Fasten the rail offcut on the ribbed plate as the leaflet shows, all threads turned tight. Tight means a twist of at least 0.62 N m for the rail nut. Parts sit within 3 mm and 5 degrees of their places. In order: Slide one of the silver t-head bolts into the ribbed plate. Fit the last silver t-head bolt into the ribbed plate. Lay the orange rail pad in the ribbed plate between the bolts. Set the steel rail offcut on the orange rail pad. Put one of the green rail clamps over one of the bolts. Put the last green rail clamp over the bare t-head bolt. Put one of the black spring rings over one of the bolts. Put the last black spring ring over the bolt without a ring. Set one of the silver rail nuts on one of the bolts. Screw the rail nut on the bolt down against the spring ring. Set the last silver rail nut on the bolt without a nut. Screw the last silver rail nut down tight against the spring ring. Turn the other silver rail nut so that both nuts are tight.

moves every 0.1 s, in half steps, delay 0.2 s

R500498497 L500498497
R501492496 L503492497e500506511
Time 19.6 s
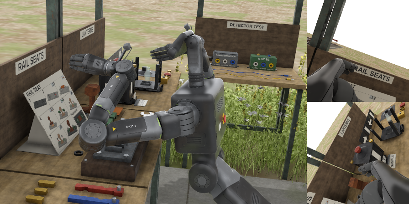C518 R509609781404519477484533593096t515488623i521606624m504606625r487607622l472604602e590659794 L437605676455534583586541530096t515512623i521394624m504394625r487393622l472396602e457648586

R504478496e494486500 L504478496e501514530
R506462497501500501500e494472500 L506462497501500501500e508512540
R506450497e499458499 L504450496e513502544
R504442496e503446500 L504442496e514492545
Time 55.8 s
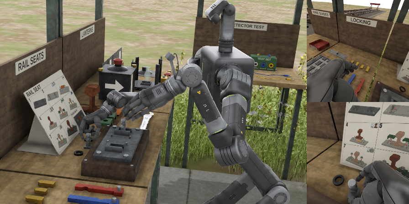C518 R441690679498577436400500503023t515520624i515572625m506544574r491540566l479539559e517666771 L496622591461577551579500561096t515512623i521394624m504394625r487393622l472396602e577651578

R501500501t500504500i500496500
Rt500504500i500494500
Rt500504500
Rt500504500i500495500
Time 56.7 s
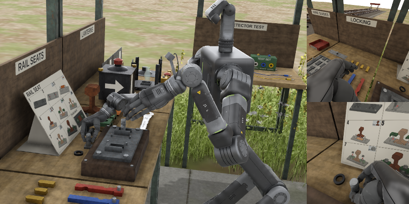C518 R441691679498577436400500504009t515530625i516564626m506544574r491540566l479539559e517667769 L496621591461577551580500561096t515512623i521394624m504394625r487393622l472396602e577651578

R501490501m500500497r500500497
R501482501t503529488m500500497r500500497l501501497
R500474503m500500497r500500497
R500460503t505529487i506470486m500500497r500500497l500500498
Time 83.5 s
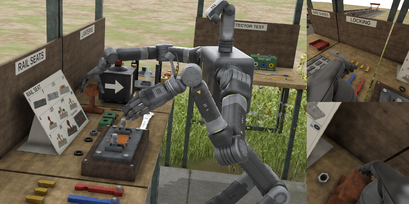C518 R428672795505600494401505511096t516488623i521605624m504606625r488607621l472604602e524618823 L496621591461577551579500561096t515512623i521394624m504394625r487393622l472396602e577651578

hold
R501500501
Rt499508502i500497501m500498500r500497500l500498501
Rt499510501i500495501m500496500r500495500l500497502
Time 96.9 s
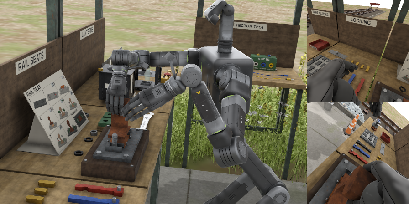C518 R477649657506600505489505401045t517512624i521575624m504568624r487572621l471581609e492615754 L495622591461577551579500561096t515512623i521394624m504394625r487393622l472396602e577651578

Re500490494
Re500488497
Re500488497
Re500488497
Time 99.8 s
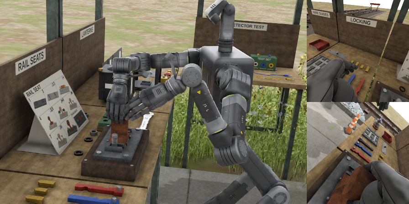C518 R477656657503600505490505401049t517509624i521577625m504569625r487573622l471582609e493618755 L496622591461577551580500561096t515512623i521394624m504394625r487393622l472396602e577651579

Rt500499500i500504500m500505500r500505500l500505500
Rt499495500i500511500m500517500r501511500l501508499
Rt499490500i500518500m500522500r501516500l501511497
Rt498487500i500516500m500520500r500518499l501511496
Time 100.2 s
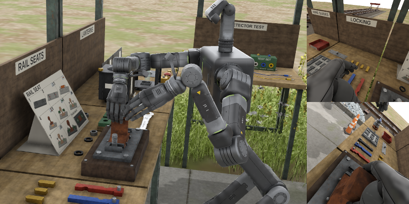C518 R477656657503600504490504401055t517507624i521580625m504573625r487578622l471587609e493617755 L496622591461577551580500561096t515512623i521394624m504394625r487393622l472396602e577651579

R501500504t499494500i500507500m500510500r500511499l501507497
Rt499500500l501502499
Ri500498500l500499501
Rl500498501
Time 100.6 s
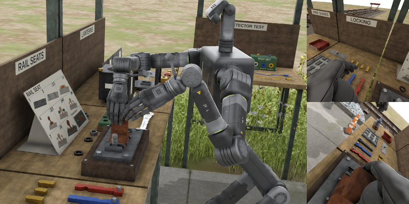C518 R477656657503600504490505401086t515495624i521597625m504595625r488596621l472598605e493618755 L496622591461577551579500561096t515512623i521394624m504394625r487393622l472396602e577651578

hold
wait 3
R500500503
R500504506
hold
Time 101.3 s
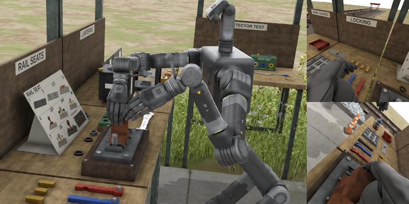C518 R477656657503600505490505401082t515498624i521595625m504595625r488596621l472596606e493618755 L496622591461577551580500561096t515512623i521394624m504394625r487393622l472396602e577651578

hold
hold
R501490501t500497500i500503500m500503500r500503500l500503499
R500480500t500492499i500509500m500509500r500507500l500507497
R501466499t500490499i500510499m500511500l500508496
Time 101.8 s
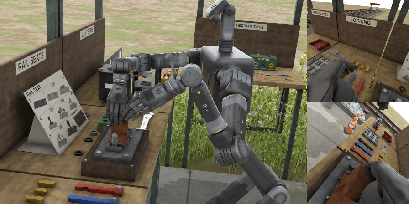C518 R477657658503600505490505401082t515498624i521595625m504595625r488596621l472596606e493618755 L496622591461577551580500561096t515512623i521394624m504394625r487393622l472396602e577651578

R501456499r500506500
R500442503499502499500r500505500
R500434508499506499500
R497438525499514496500
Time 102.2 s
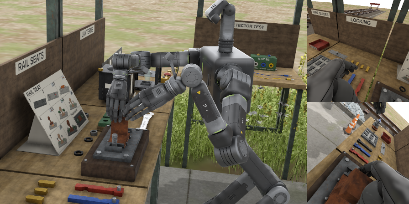C518 R477649657503600504490505401096t515488623i521603625m504606625r488604621l472604602e492614754 L496622591461577551579500561096t515512623i521394624m504394625r487393622l472396602e577651578

R496446547499522493500
R491462574497530492500e501480569
R490478595496538490500
R488498607493544487500
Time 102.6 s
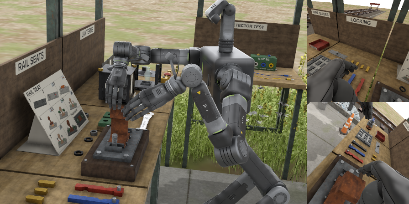C518 R476637664507600503478504403096t515487623i521603625m504606625r488607621l472604602e492608763 L496622591461577551580500561096t515512623i521394624m504394625r487393622l472396602e577651578

R490514612493544487500
R490526612493544487500
R488532610492544489500e542522608
R490538609490544490500e552522606
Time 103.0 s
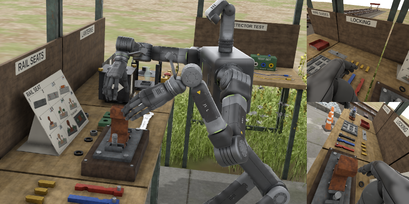C518 R473638686515599494449503414096t515487623i521603625m504606625r488607621l472604602e497612787 L496621591461577551580500561096t515512623i521394624m504394625r487393622l472396602e577651578

R493540609490544490500e559522599
R491544610489546491500
R490546609489546491500
R491546607487544493500
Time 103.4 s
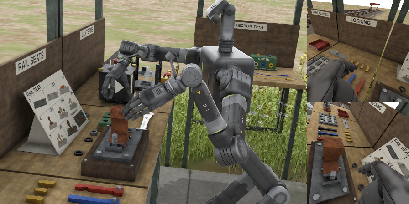C518 R471647709518596481424502435096t515487623i521603625m504606625r488607621l472604602e509617809 L496622591461577551580500561096t515512623i521394624m504394625r487393622l472396602e577651578

R493548606487544496500
R493548606489546497500
R494548605487544496500
R493550603486544497500
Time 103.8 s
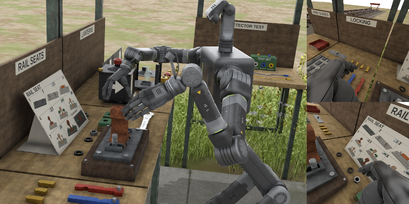C518 R468657731513593466407501465096t515487623i521603625m504606625r488607621l472604602e528621825 L496621591461577551580500561096t515512623i521394624m504394625r487393622l472396602e577651578

R491550602486544500500
R494546590489540500500
R496538578492534500500
R497528557493526501500
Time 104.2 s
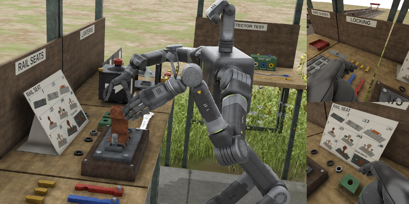C518 R466666750503589455400500493096t515487623i521603625m504606625r488607621l472604602e541619833 L496621591461577551580500561096t515512623i521394624m504394625r487393622l472396602e577651578

R497516537496516501500
R499506516
R499502504500502500500
hold
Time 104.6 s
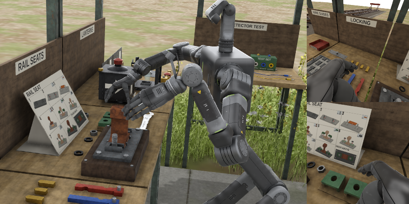C518 R465673763493586450401500513096t515487623i521603625m504606625r488607621l472604602e550617837 L496621591461577551580500561096t515512623i521394624m504394625r487393622l472396602e577651578

hold
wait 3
R497500500
hold
R499500499
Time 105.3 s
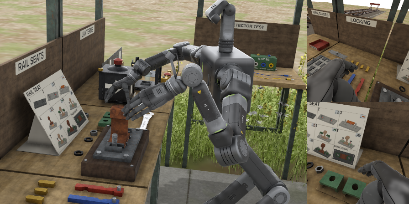C518 R465673763493586450401500513096t515487623i521603625m504606625r488607621l472604602e549617837 L496621591461577551579500561096t515512623i521394624m504394625r487393622l472396602e577651578

hold
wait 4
Ri499503499m500491500r500497501
Ri497503499m500470494r500479500l501490505
Ri496503499m501447474r501443483l504460505
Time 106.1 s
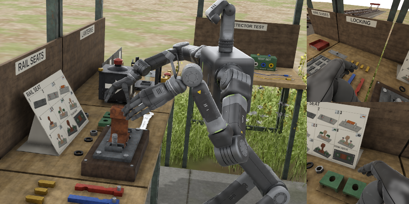C518 R465673762493586450401500513096t515487623i520603625m504605625r488607621l472604602e549617836 L496621591461577551579500561096t515512623i521394624m504394625r487393622l472396602e577651578

Ri496501499m503449454r502439458l507438484
Rm504470457r502459447l505448458
Rm502490475l503475457
Rm500499492l501497472
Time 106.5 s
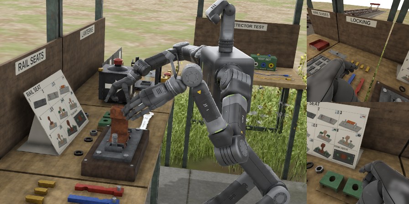C518 R465673762493586450401500513072t515487623i516603625m506545583r489541583l478542589e549617836 L496621591461577551579500561096t515512623i521394624m504394625r487393622l472396602e577651578

Rm500499498r500500495l500500490
Rl501500496
Rl500500498
hold
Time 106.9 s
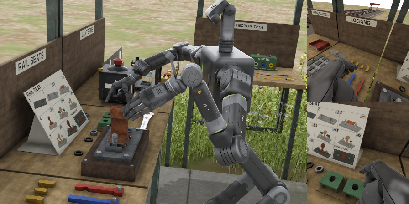C518 R465673762493586450401500513070t515487623i516602625m506543575r490540566l479539560e549617836 L496621591461577551580500561096t515512623i521394624m504394625r487393622l472396602e577651578

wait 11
R494508503t500507501i499499500
R487518507t500512501i499493500
R477534511t500514501i500489500
R472544514t500510502i500493501m500500499r500501499l501500499
R472552511t500503500i500502499r500501500l501500500e475514489
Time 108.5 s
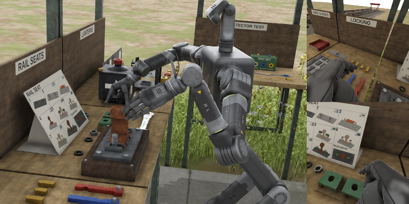C518 R463676763493586450401500513059t515496624i515596626m507543575r490540566l478539560e548619836 L496621591461577551579500561096t515512623i521394624m504394625r487393622l472396602e577651578

R475552506t500502500i500499500e473516487
R482544496t500511500i500489500m500500499r500500499l500500499e479522487
R492538489t500500499i500499500m500500501r500499500l500501500
R497524489t500503500i500498500l500501500
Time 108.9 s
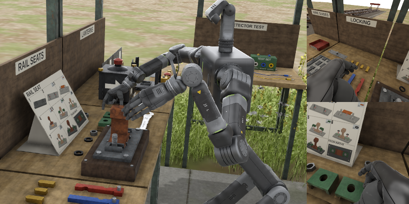C518 R457687765493586450401500513050t515503625i515592626m507543574r490541566l479539560e543623833 L496621591461577551579500561096t515512623i521394624m504394625r487393622l472396602e577651578

R499514493t500502499i500499499r500500501l500500501
R499504496t500504500i500498499
Rt500504500i500497500
Rt500505500i500495500
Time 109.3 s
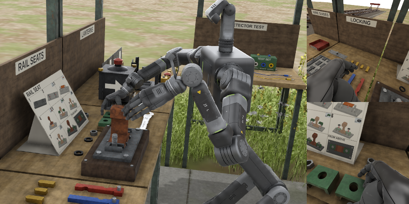C518 R457691763493586450401500513043t515507624i515588626m507543575r490540566l479540560e541625832 L496621591461577551579500561096t515512623i521394624m504394625r487393622l472396602e577651579

hold
Ri500495500
Rt500498500i500495500
Rt500499500i500499500
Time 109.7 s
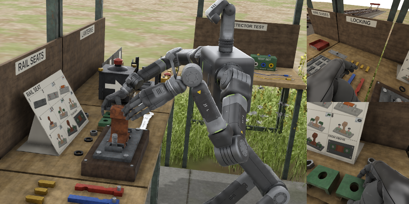C518 R457691763493586450401500513036t515512624i515582625m507543575r490540566l478539560e541625832 L496621591461577551580500561096t515512623i521394624m504394625r487393622l472396602e577651579

Rt501514499i501487499m500500498r500500498l501500498
Rt502528495i503474494m500500497r500500497l501500497
R501496501t503537491i504465490m500500497
R500492500m500500497r500500497l501500497
R500482500t502537490i504464489m500500497r500500497
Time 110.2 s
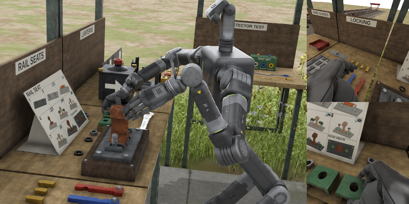C518 R457691763493586450401500513032t515514624i515579625m507543572r490540564l479539558e541625832 L496621591461577551579500561096t515512623i521394624m504394625r487393622l472396602e577651579

R499468499500500500500t503537490m500500497l501500498
R501448493m500500497r500500497l500500498
R506430486
R509416475m500500497r500501497l500500498
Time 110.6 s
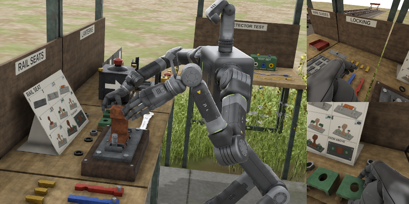C518 R456688763493587451401500513032t514514624i513578625m507543569r490540561l479539555e542624832 L496621591461577551580500561096t515512623i521394624m504394625r487393622l472396602e577651579

R511408460
R514410441m500500497r500501498l500501498
R519416425
R521428414e451502476
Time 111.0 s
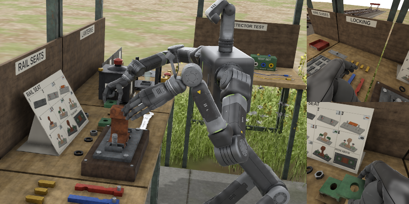C518 R459668754493587450401500513032t514514624i513578625m507543565r490540558l479540553e540621833 L496621591461577551579500561096t515512623i521394624m504394625r487393622l472396602e577651579

R524440405m500501498r500501499l500501499e439502467
R526450398
R529460395
R530472394m500501500r499502499l500501499
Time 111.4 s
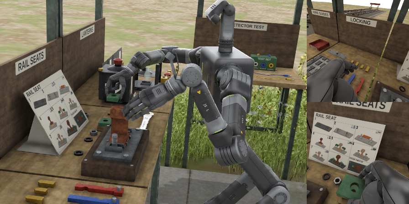C518 R464656734493587451401500513032t514514624i513578625m507544563r490541557l478541551e528622826 L496621591461577551579500561096t515512623i521394624m504394625r487393622l472396602e577651578

R530480391
R530488388e420518408
R529496390e427514401
R529506393e437518397
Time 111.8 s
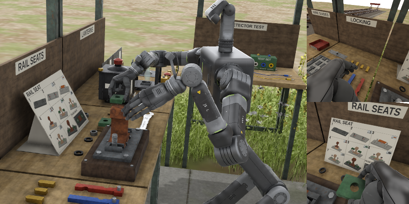C518 R470652711493587451401500513033t514514624i513578625m507545563r490543556l478542551e511626809 L496621591461577551579500561096t515512623i521394624m504394625r487393622l472396602e577651578

R530516397e449522395
R526524410e464524404
R521526428e476522422
R516524451e487518448
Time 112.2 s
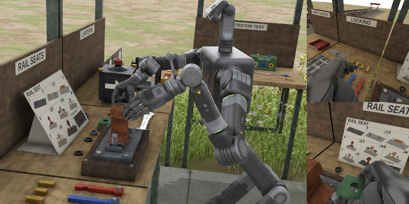C518 R476655691494587451401500513033t514514624i513578625m507545563r490543556l478542551e502629792 L496622591461577551579500561096t515512623i521394624m504394625r487393622l472396602e577651578

R510516473e494512469
R506504489e497504486
hold
hold
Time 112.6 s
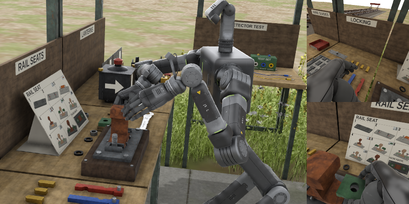C518 R478660681493587451401500513033t514514624i513578625m507545563r490543556l478542551e499633780 L496622591461577551579500561096t515512623i521394624m504394625r487393622l472396602e577651578

R501496504
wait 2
R504494504
hold
R503494506
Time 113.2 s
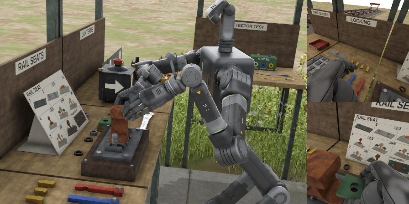C518 R478661681493587451401500513033t514514624i513578625m507545563r490543556l478542551e498634779 L496622591461577551579500561096t515512623i521394624m504394625r487393622l472396602e577651578

hold
hold
hold
R501496501
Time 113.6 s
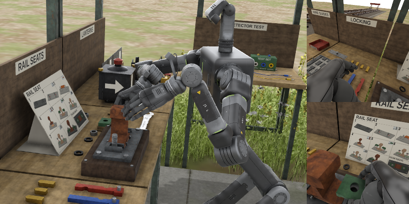C518 R478660681493587451401500513033t514514624i513578625m507545563r490543556l478542551e499634780 L496622591461577551579500561096t515512623i521394624m504394625r487393622l472396602e577651578

R501498501497500500500
R501500501
R501502501497500500500
R501510501497498500500
R501520501
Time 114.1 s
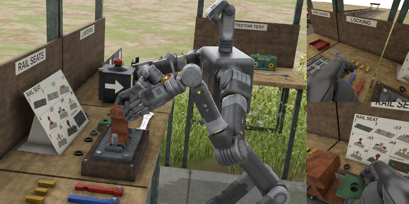C518 R478661681494586449401500513033t514514624i513578625m507545563r490543556l478542551e499635780 L496622591461577551580500561096t515512623i521394624m504394625r487393622l472396602e577651578

R501530501
R501536501
R503540503t503537489e508518503
R501534504e507514504
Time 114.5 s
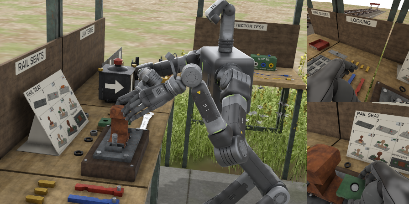C518 R478668681494586449401500512033t514514624i513578625m507545563r490543556l478542551e501639781 L496622591461577551580500561096t515512623i521394624m504394625r487393622l472396602e577651578

R501522504e504510501
R501508504e503506500
R503500503e501502499
Re500500497
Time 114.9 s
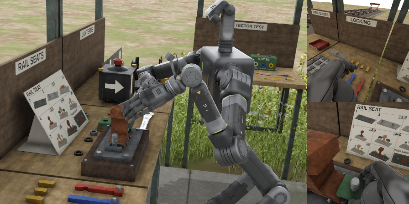C518 R478674681494586449401500512033t513514624i513578625m507545563r490543556l478542551e502641781 L496622591461577551579500561096t515512623i521394624m504394625r487393622l472396602e577651578

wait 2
R501500501t501519497i503481497
Rt500499500i500499500
Ri500501500
Rt500499500i500501500
Rt500499500i500501500
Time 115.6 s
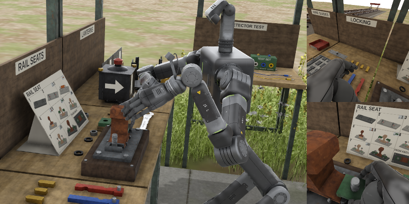C518 R478674681494586449401500512035t513513624i514580625m507545563r490543556l478542551e502641781 L496621591461577551580500561096t515512623i521394624m504394625r487393622l472396602e577651578

Rt500498500i500502500
Rt501492500i500508500m500499504r500499504l501499503
Ri501509500m500499506l500499503
Rt501496500i501505500m500500506r500498507l501498506
Rt501500500i501500500m500500506r500500504l500499504
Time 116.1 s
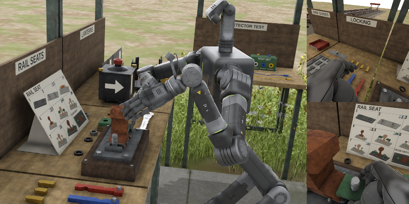C518 R479674681494586449401500512043t514507624i513586625m507544565r490542558l478541552e502641781 L496621591461577551579500561096t515512623i521394624m504394625r487393622l472396602e577651578

Rm500499505r500501503l500500503
Rm500499504r500500502l500500502
Rr500500502
hold
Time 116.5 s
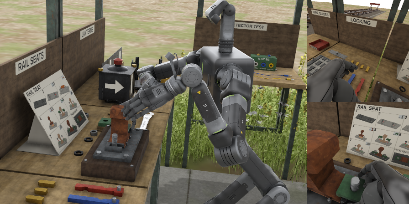C518 R479674681494586449401500512045t515506624i515588625m507544572r490542563l478540557e502641781 L496621591461577551580500561096t515512623i521394624m504394625r487393622l472396602e577651578

Rm500500501r500499501l501500501
R501496504t500498500i500502500r500499501
R501490507
R500478514t500498500r500499501l500499501
R499464521
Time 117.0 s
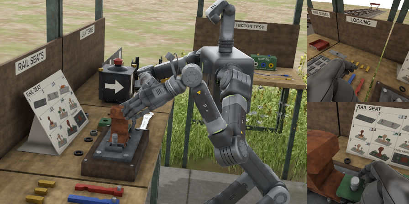C518 R479674681494586449401500512046t515505624i515589625m507543574r490541565l479540559e502641782 L496621591461577551579500561096t515512623i521394624m504394625r487393622l472396602e577651578

R497448531503500500500e493464521
R493436544504500499500e494452528
R486434557507500499500e500452542
R479442569507500499500e510454555
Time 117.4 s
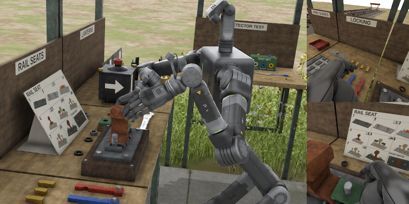C518 R478664687494586450401500512048t515504624i515590625m507543574r490540566l478539560e501635787 L496621591461577551580500561096t515512623i521394624m504394625r487393622l472396602e577651578

R476462581508500500500e521462564
R471486588508502500500e532474569
R471514590508500497500
R470536592508500497500
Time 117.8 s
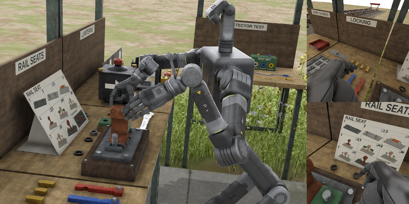C518 R473656701494589455401500513048t515504624i515590625m507543574r490540566l478539560e504628796 L496621591461577551580500561096t515512623i521394624m504394625r487393622l472396602e577651578

R470548589510500499500
R471554585508500500500
R474550579508502500500
R479542572508502500500e537494537
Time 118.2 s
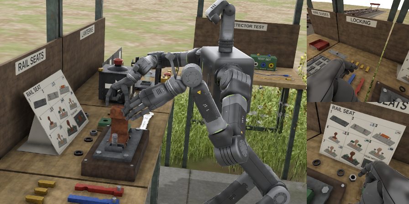C518 R467664720496592461401501513048t515504624i515590625m507543574r490540566l478539560e513627811 L496621591461577551580500561096t515512623i521394624m504394625r487393622l472396602e577651578

R483530557506500500500e528490528
R487518538503500500500
R493510521
hold
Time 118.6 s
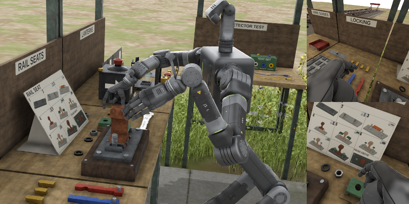C518 R462672734495594465401500513048t515504624i515590625m507543574r490540566l478539560e522626820 L496621591461577551580500561096t515512623i521394624m504394625r487393622l472396602e577651578

R500498503
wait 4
R499500499
hold
hold
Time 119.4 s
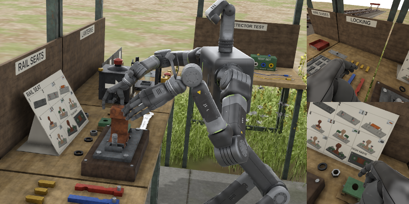C518 R461673736495594466401500513048t515504624i515590625m507543574r490540566l478539560e523626821 L496621591461577551580500561096t515512623i521394624m504394625r487393622l472396602e577651578

hold
R496506504
R490518510
R482532518
R473542524
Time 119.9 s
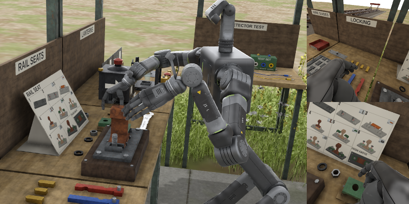C518 R460675736496594466401500513048t515504624i515590625m507543574r490540566l478539560e523627821 L496621591461577551579500561096t515512623i521394624m504394625r487393622l472396602e577651578

R473548521501500501500
R479548513
R486546503
R493538496500500500500t500503500i500497500
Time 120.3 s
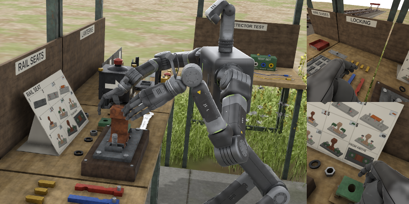C518 R455684740495594466401500513048t515504624i515590625m507543574r490540566l478539560e524629821 L496621591461577551579500561096t515512623i521394624m504394625r487393622l472396602e577651578

R497524494t500505500i500495500
R499514496t500505500i500495500
Rt500505500i500495500
Rt500504500i500495500
